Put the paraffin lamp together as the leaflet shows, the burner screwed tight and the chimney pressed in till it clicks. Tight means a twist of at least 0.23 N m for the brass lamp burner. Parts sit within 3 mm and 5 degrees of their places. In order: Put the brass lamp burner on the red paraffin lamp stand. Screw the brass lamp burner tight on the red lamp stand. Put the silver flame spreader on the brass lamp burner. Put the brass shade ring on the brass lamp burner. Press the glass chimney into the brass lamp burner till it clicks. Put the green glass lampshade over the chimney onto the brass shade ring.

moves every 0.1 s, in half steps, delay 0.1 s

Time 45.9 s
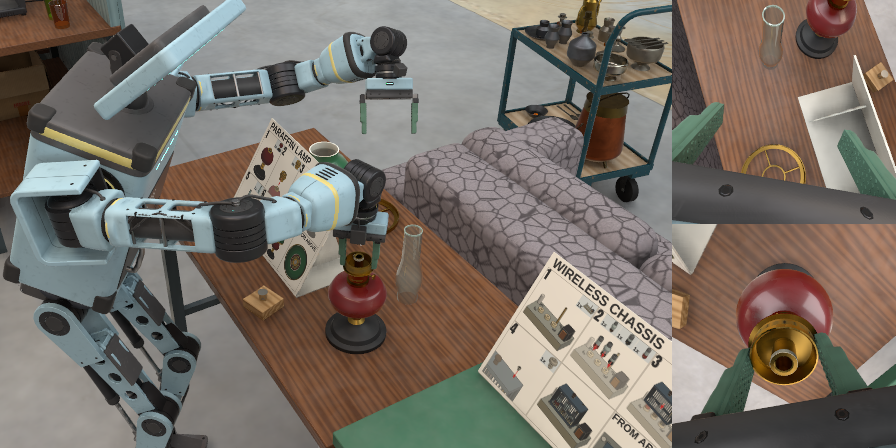C536 R518762566500600500596500473058e461701515 L536728650502585447400500497110e470719697

R500502500498616501500
R500502500497616499500
R500502500497618499500e497484504
R502502499497616499500
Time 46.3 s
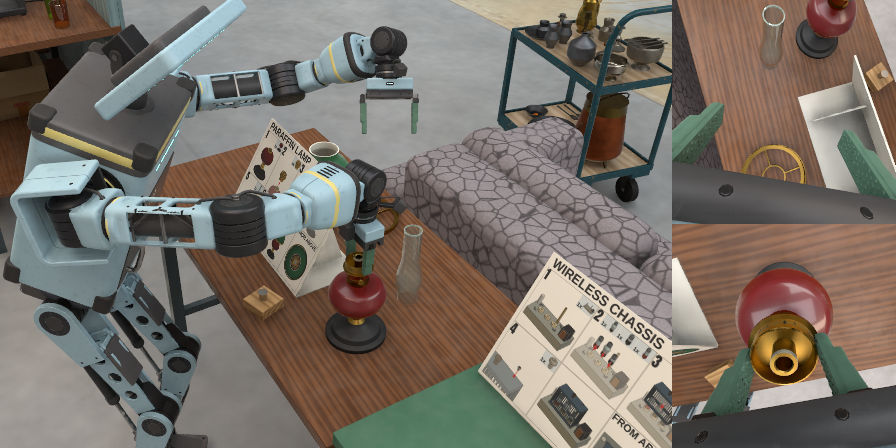C536 R518762566499600500539500408058e461699515 L536728650502585447400500497110e470719697

R502502499497616499500
R500502500496616500500
R500502500496616500500
R500502500496618500500
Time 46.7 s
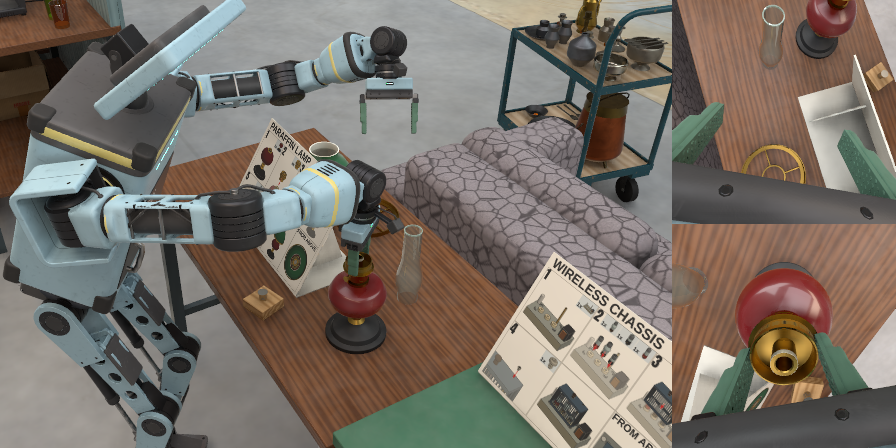C536 R518762566500600501453501411058e461697515 L536728650502585447400500497110e470719697

R500502500496616502500
R500500500496616502500e500484513
R500500500496616502500
R500500500496618502500
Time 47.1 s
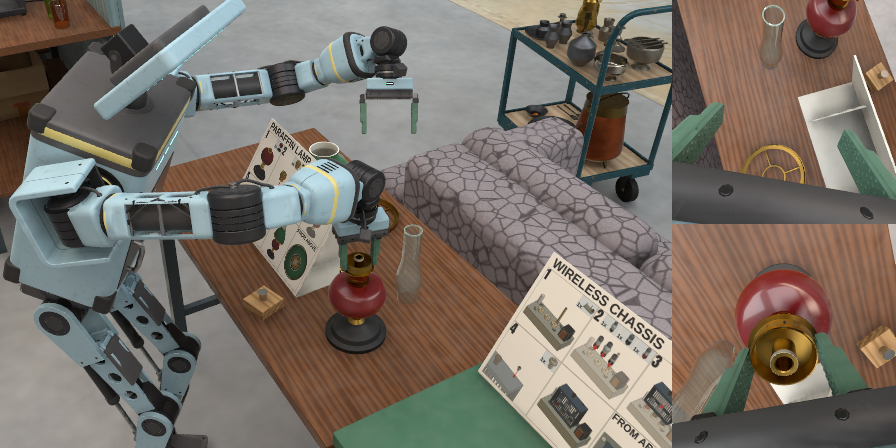C536 R518762566500600500402501481058e460694516 L536728650502585447400500497110e470719697

R500500500498608501500
R500500500499566503500
R500500500501524502500
hold
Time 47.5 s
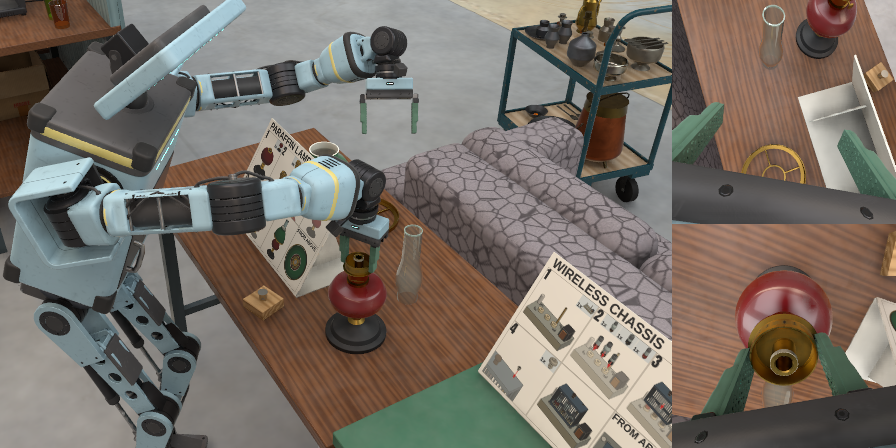C536 R518762566500600499414500551058e460691518 L536728650502585447400500497110e470719697

hold
R500502500500500500515
R500502500500492500512
R500500500501452502500
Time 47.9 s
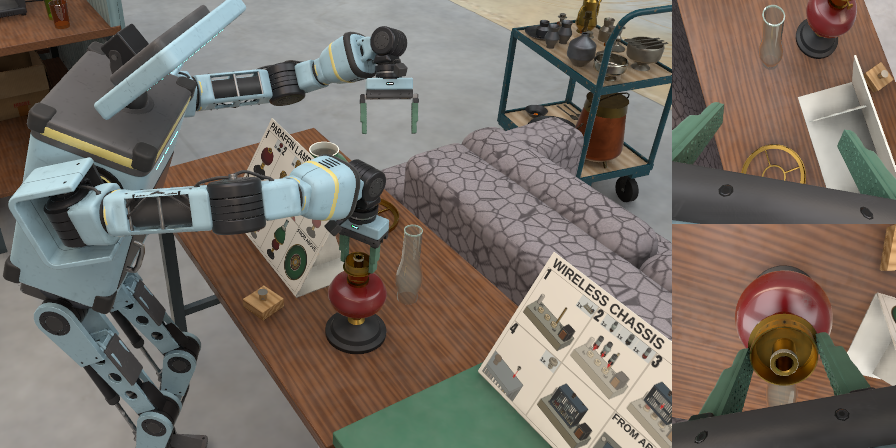C536 R518763566500600499415500553068e460691518 L536728650502585447400500497110e470719697

R500498500501412502500
R500498500503394501500
R500500500503390501500e502510495
R500500500501390502500
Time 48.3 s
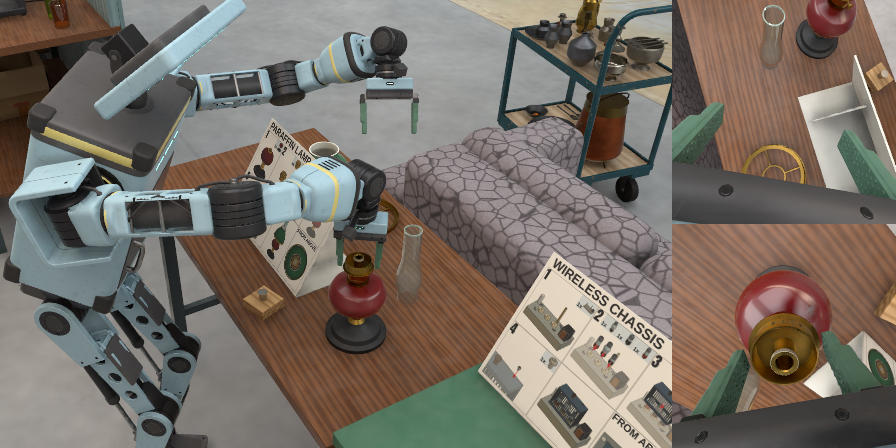C536 R518762566500600500400500500070e460694517 L536728650502585447400500497110e470719697

R501500502500392500500
R500500500503390501500
R500500500503390501500
R500500500502390499500
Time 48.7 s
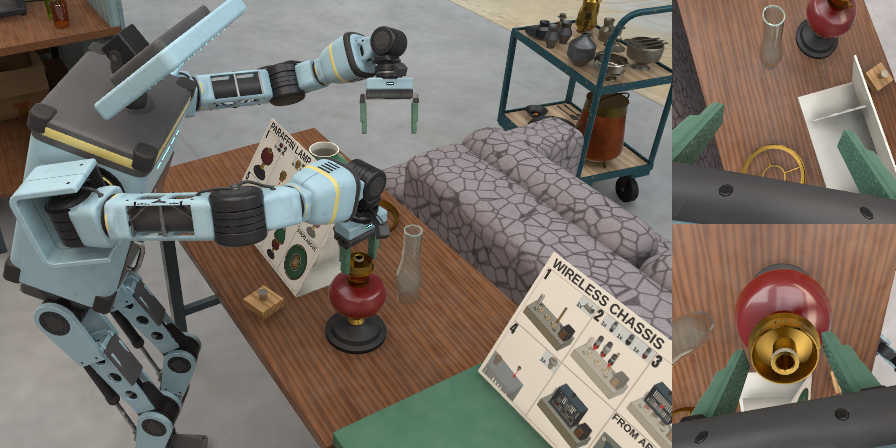C536 R518762566499600500434499425070e461696516 L536728650502585447400500497110e470719697

R500502500502390499500
R500502500501392502500e500506500
R500500500501390502500
R501498502503390501500
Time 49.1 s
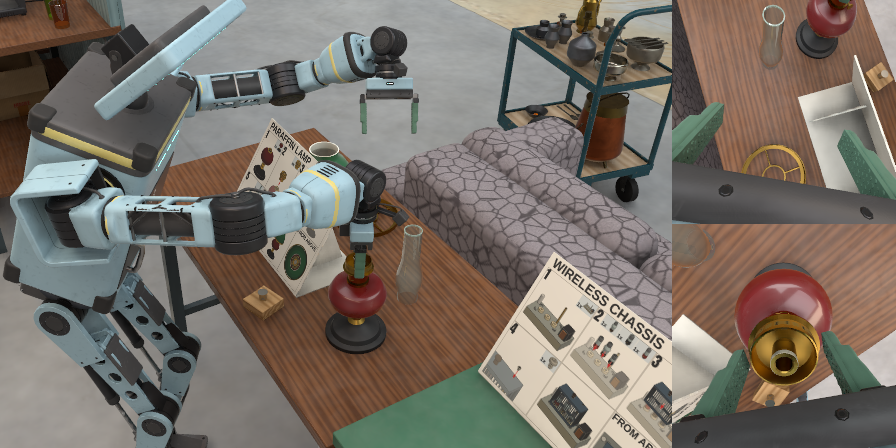C536 R518763566499600500511500401070e461698515 L536728650502585447400500497110e470719697

R500502500503392501500
R499500498502392499500
R500500500502390499500
R500500500500390500500
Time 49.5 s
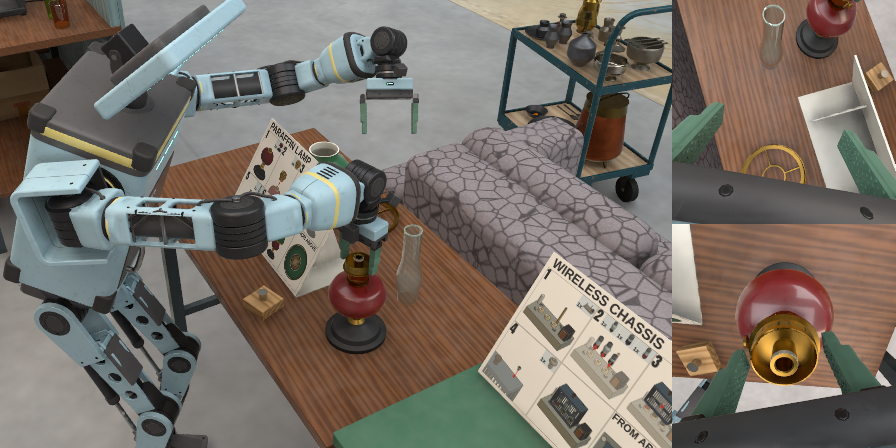C536 R518762566500600500582500442070e461701515 L536728650502585447400500497110e470719697

R500500500501390502500e501502502
R500500500503390501500
R500500500503390501500
R500500500501390502500
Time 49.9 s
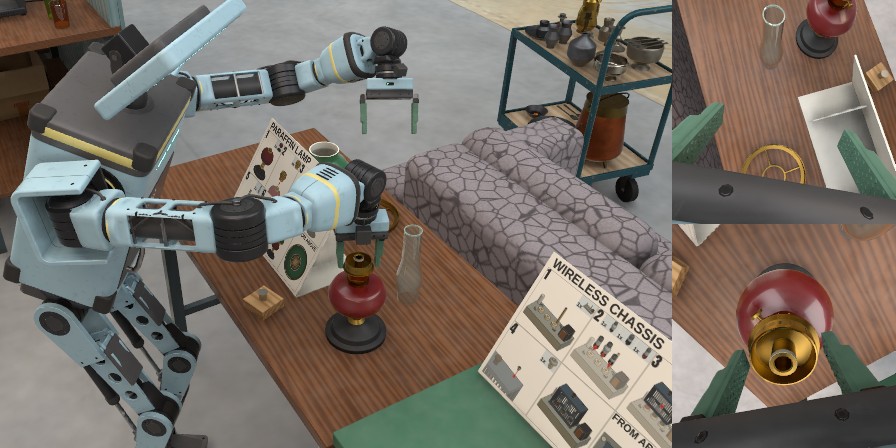C536 R518762566500600500597500522070e461702514 L536728650502585447400500497110e470719697

R500500500500392500500
R500500500502390499500
R500500500503390501500
R500500500501390502500
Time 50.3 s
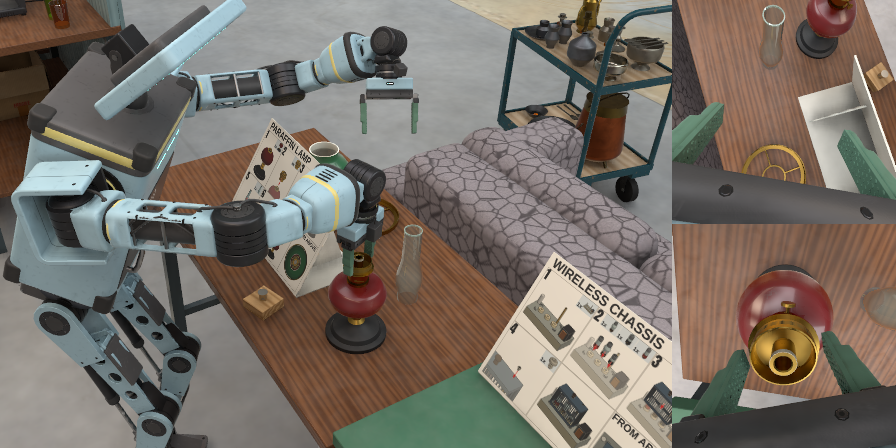C536 R518762566500600500548500588070e461704514 L536728650502585447400500497110e470719697

R500502500500390500500e501500502
R500500500503392501500
R500498500503398501500
R500500500500436500500
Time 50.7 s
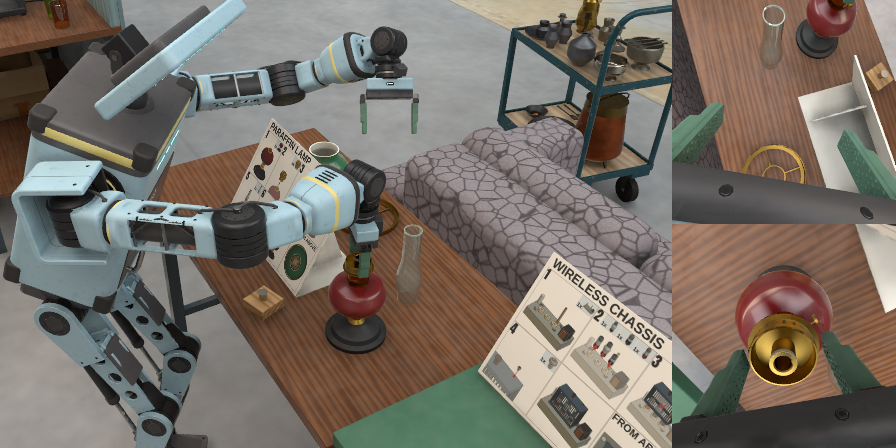C536 R518762566499600500467500594070e461705514 L536728650502585447400500497110e470719697

hold
R500500500500498500500
hold
R500500500500500500474
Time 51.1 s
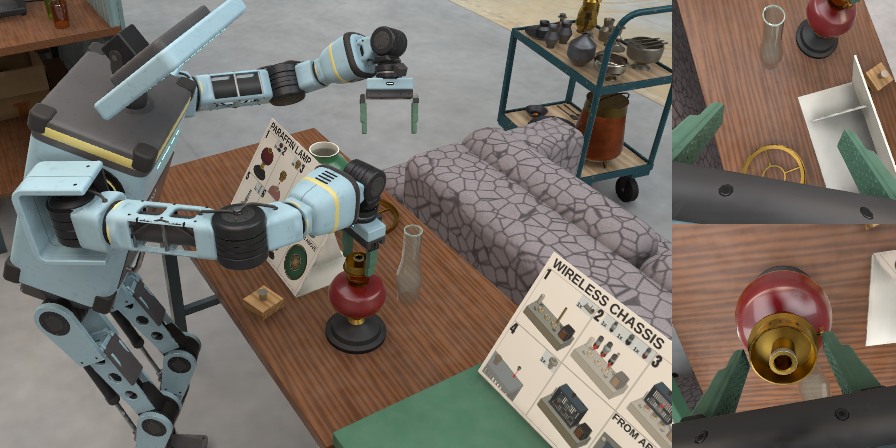C536 R518762566500600500442500581070e461705514 L536728650502585447400500497110e470719697

hold
R500502500500510500500
R500502500500548500500
R500502500498588501500
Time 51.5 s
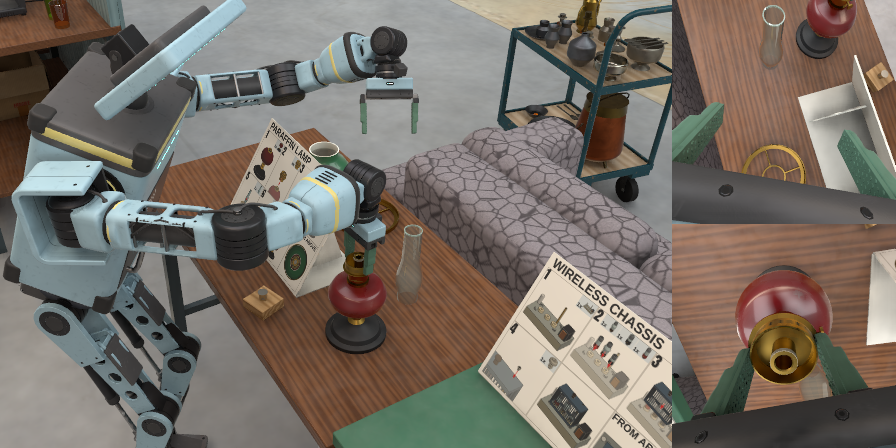C536 R518762566500600500444500583058e461705514 L536728650502585447400500497110e470719697

R500502500497606499500
R500504500497610499500e498490501
R500504500497610499500
R500504500497610499500
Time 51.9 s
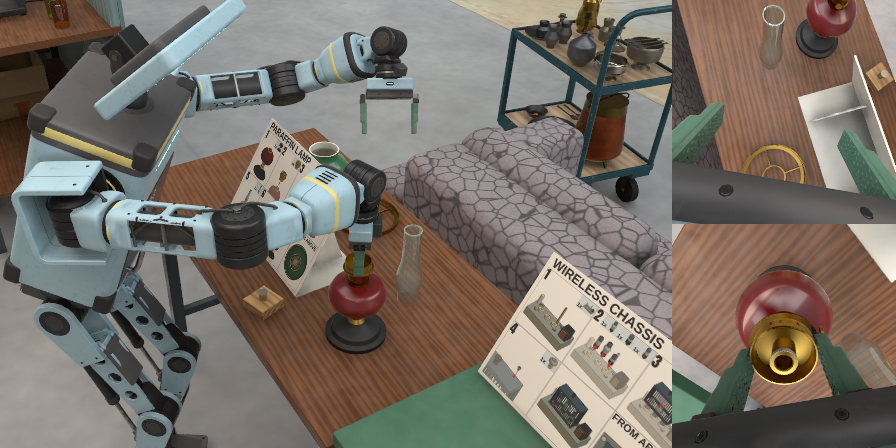C536 R518762566500600500505500600058e461704514 L536728650502585447400500497110e470719697

R500504500497610499500
R500504500496610502500
R500504500496610502500
R500502500498610501500e500486504
